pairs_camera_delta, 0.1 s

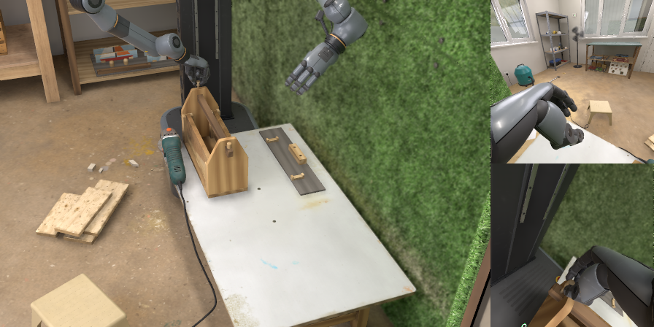R -184 -320 2378, 2 77 64, 90 -29 32, 7, tips 17 34 124, 25 59 124, 6 57 125, -14 43 56. L 142 -238 1760, -55 56 62, 38 -49 78, 36, tips 17 -20 124, 26 -73 125, 6 -73 125, -15 -74 121. Base. Camera 1711, 1 -81 -59

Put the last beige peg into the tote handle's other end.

R: position x=+0 y=+3 z=+3 grip=-7 thumb thumb_x=+1 thumb_y=+17 thumb_z=-6 index index_x=-1 index_y=-8 index_z=-3 middle middle_x=+0 middle_y=-9 middle_z=-4 ring ring_x=+0 ring_y=+0 ring_z=+0 | L: position x=+0 y=+0 z=+0 grip=+1 thumb thumb_x=+0 thumb_y=+0 thumb_z=+0 index index_x=+0 index_y=+1 index_z=+0 middle middle_x=+0 middle_y=+0 middle_z=+0 ring ring_x=+0 ring_y=+0 ring_z=+0
